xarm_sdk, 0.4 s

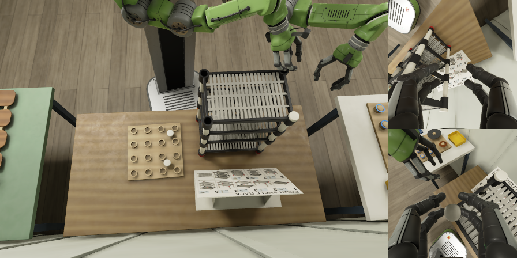R 453 343 525, 42 44 -79, 72 -69 0, 23, tips 18 -20 146, 18 19 147, -18 22 147, -18 -22 147. L 511 500 438, 30 -36 -88, 77 63 0, 52, tips 18 34 147, 18 -34 147, -18 -34 147, -18 34 147. Base. Camera 862 -130 1266, -32 10 -94, 24 97 2
right.set_servo_cartesian([452.9, 343.3, 525.0, 179.9, -37.5, 46.1])
right.set_gripper_position(154)
right.move_thumb(18.5, -19.6, 146.3)
right.move_index(18.4, 19.2, 146.7)
right.move_middle(-18.4, 22.3, 147.0)
right.move_ring(-18.4, -22.3, 147.0)
left.set_servo_cartesian([511.4, 499.9, 438.1, 179.9, 28.1, 129.3])
left.set_gripper_position(348)
left.move_thumb(18.4, 34.1, 146.8)
left.move_index(18.4, -33.6, 146.7)
left.move_middle(-18.4, -33.8, 146.6)
left.move_ring(-18.4, 34.0, 146.6)
base.move(0.0, 0.0, 0.0)

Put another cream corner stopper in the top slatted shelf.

right.set_servo_cartesian([452.1, 348.5, 515.1, 180.2, -38.0, 46.1])
right.move_thumb(18.5, -19.7, 146.3)
right.move_index(18.4, 19.9, 146.2)
right.move_middle(-18.4, -8.2, 134.5)
right.move_ring(-18.4, 8.7, 134.0)
left.set_servo_cartesian([511.5, 499.1, 438.3, 179.9, 28.1, 129.3])
left.set_gripper_position(350)
left.move_thumb(18.4, 34.3, 146.8)
left.move_index(18.4, -34.0, 146.7)
left.move_middle(-18.4, -33.6, 146.5)
left.move_ring(-18.4, 33.5, 146.4)
base.move(0.2, 0.1, 0.0)
